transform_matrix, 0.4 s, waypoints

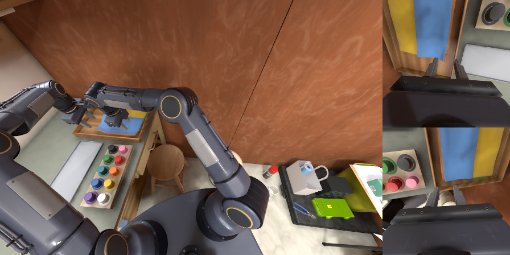R 563 132 129, 17 -7 -98, 89 -42 19, 35. L 638 299 129, 17 -8 -98, -89 41 -19, 40. Base. Camera 44 -23 675, 57 -21 -80, -34 -94 0
right matrix: 0.431 0.886 0.171 0.563 0.903 -0.424 -0.074 0.132 0.007 0.186 -0.982 0.129; gripper: 0.035
left matrix: -0.422 -0.891 0.166 0.638 -0.907 0.414 -0.082 0.299 0.004 -0.185 -0.983 0.129; gripper: 0.040
base: 0.000 0.000 0.000

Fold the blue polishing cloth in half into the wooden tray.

right matrix: 0.378 0.920 0.105 0.518 0.926 -0.375 -0.042 0.094 0.000 0.114 -0.994 0.158; gripper: 0.062
left matrix: -0.371 -0.923 0.103 0.588 -0.929 0.368 -0.043 0.276 0.001 -0.112 -0.994 0.158; gripper: 0.062
